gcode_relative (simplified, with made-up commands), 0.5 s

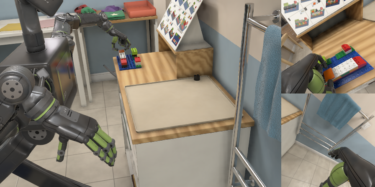R 240 -439 243, 0 0 -100, 100 0 0, 96, tips 15 -12 123, 21 106 124, 4 106 125, -13 107 122, -28 104 102. L 243 746 65, -1 -17 -99, -99 -16 4, 22, tips 17 -21 107, 17 -71 108, 6 -45 63, -10 -42 57, -22 -41 51. Base. Camera 391 -976 679, -3 88 -47, 100 0 -6

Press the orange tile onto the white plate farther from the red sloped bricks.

T1 G91 G1 X-0.5 Y-0.3 Z0.0
T2 G91 G1 X-24.9 Y-2.1 Z4.6 A9.2 B-0.2 C-1.0 S23.5
T2 M100 (index) 0.2 0.7 -1.0
T2 M100 (middle) 0.0 1.0 7.4
T2 M100 (ring) 0.1 0.8 5.4
T2 M100 (little) -0.3 1.6 5.8
